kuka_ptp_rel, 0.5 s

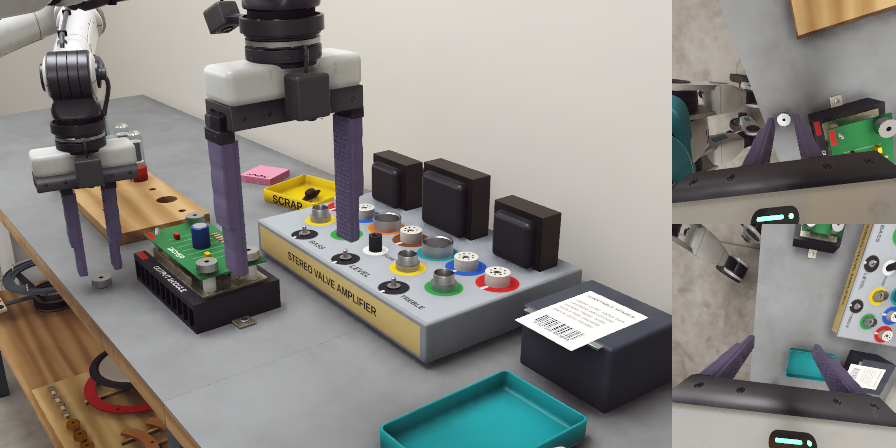R joints 125 29 -117 76 -59 90 -76, 528 -200 1017, 0 0 -100, 90 43 0, 108. L joints 109 50 -110 139 95 -77 14, 289 172 857, 0 0 -100, 96 29 0, 35. Torso joints 290. Camera 467 -850 1288, 14 92 -36, 99 -16 -3

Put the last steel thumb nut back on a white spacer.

L: PTP_REL {A1 -2.57, A2 -0.43, A3 -1.77, A4 -0.14, A5 -3.94, A6 1.39, A7 0.83}
